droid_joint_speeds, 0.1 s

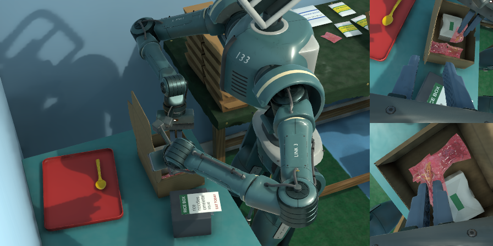R joints 71 30 -94 128 -116 79 21, 298 -30 121, 5 19 -98, 98 -21 1, 6. L joints 75 75 -80 127 113 -51 139, 366 150 251, 9 -71 -69, -99 -13 1, 33. Torso joints 449. Base. Camera 544 1316 1349, -15 -75 -64, -97 23 -4

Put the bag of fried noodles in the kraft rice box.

[-0.19, -0.04, -0.16, -0.15, -0.28, -0.14, -0.04, 0.93, 0.00, 0.00, 0.00, 0.00, 0.00, 0.00, 0.00, 0.70, 0.000, 0.000, 0.000, 0.00]
